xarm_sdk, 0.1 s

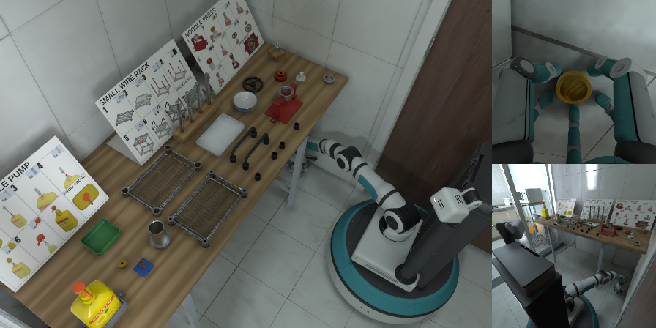R 688 -290 20, 0 0 -100, 60 80 0, 66, tips 0 -41 147, 39 -12 147, 24 34 147, -24 33 147, -39 -13 147. Base. Camera 167 1091 2093, 31 -49 -82, -84 -55 1
arm.set_servo_cartesian([688.0, -290.1, 20.3, -180.0, -0.1, 143.3])
arm.set_gripper_position(356)
arm.move_thumb(0.0, -40.7, 146.8)
arm.move_index(39.4, -12.5, 146.6)
arm.move_middle(24.3, 33.6, 146.7)
arm.move_ring(-24.1, 33.3, 146.7)
arm.move_little(-38.9, -12.5, 146.6)
base.move(0.0, 0.0, 0.0)

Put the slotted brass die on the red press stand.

arm.set_servo_cartesian([687.8, -290.0, 14.7, -180.0, 0.0, 143.3])
arm.set_gripper_position(357)
arm.move_thumb(0.0, -41.3, 146.8)
arm.move_index(39.2, -12.5, 146.6)
arm.move_middle(24.1, 33.5, 146.7)
arm.move_ring(-24.6, 33.1, 146.7)
arm.move_little(-39.2, -12.6, 146.6)
base.move(0.0, 0.1, 0.0)
